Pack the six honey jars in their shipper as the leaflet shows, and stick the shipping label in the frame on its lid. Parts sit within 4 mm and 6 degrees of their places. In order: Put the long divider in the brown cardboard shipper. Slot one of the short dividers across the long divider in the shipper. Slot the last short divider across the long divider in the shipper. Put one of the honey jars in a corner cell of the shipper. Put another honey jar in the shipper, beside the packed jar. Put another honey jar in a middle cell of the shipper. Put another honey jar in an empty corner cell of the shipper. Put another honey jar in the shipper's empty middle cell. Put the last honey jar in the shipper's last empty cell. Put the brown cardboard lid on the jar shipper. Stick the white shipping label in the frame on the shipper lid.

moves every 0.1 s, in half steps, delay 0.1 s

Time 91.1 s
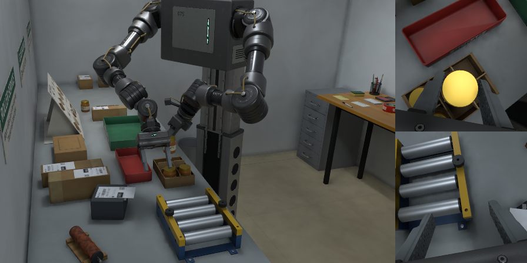C521 R474651555524577441408500462073e415585642 L475652626452585522542500591045e547591559

L487552482
L495544493
L500538500498500499500
L502532501
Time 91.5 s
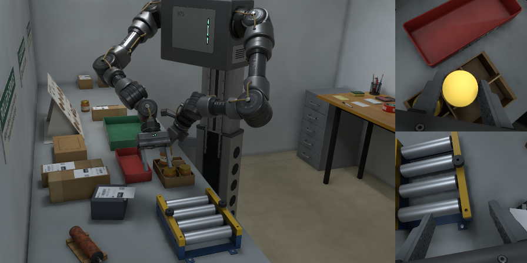C521 R474651555524577441408500462073e415585642 L473663623453585522542500591045e552596562

L500532500
L502540501
L502544501
L502544501e507516513
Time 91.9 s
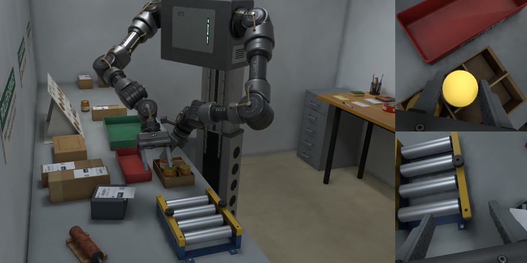C521 R474651555524577441408500462073e415585642 L473670623453586522542500591045e554599564

L500536500e503510511
L502526501e504508509
L500514500e503506506
Le502502501
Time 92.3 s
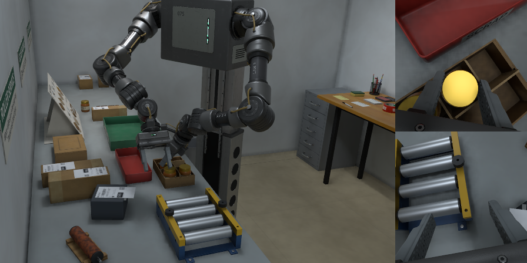C521 R474651555524577441408500462073e415585642 L473677623453585522542500591046e555602567

L500502500
hold
L500502500500500500510
hold
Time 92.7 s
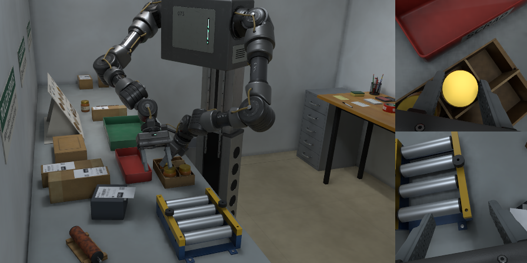C521 R474651555524577441408500462073e415585642 L473677623453585522542500591046e555602567

hold
hold
hold
R486500511500504500500 L500486500
R465500524500506500500 L500464500
